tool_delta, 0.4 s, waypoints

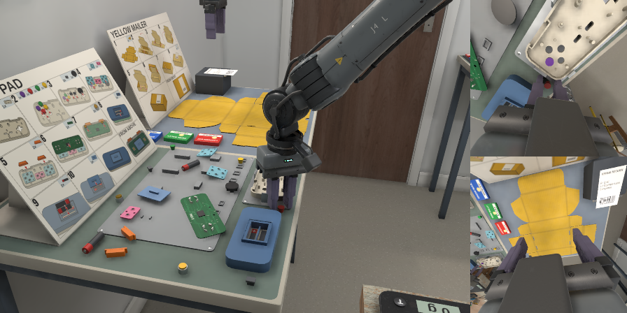R -59 213 1283, 0 100 0, 24 0 97, 94. L 94 452 693, 0 100 0, 96 0 28, 23. Base. Camera 470, 0 45 89, 100 0 0

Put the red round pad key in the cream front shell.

R500500500 L500500500500500500494 B500500500
